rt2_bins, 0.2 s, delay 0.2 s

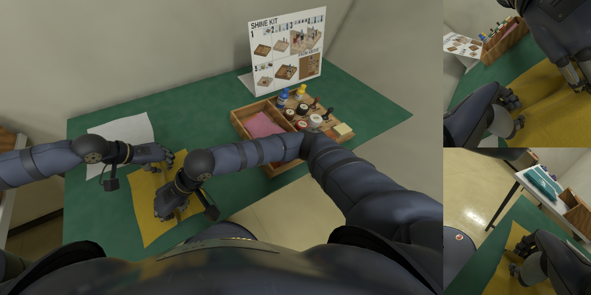R 221 127 14, -1 1 -100, -41 91 1, 18, tips 16 34 122, 21 66 124, 4 69 124, -13 71 122, -27 72 109. L 367 194 14, 1 -2 -100, -41 91 -2, 17, tips 16 -35 122, 21 -65 124, 4 -70 124, -13 -72 122, -28 -73 109. Base. Head -3 57. Camera 120 -3 526, 54 -3 -84, -5 -100 0

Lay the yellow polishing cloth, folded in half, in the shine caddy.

0 128 128 128 128 128 128 154 128 126 128 128 128 128 128 128 128 128 128 128 128 128 128 128 128 128 128 128 128 152 128 130 128 128 129 128 128 128 128 128 128 128 128 128 128 128 128 128 128 128
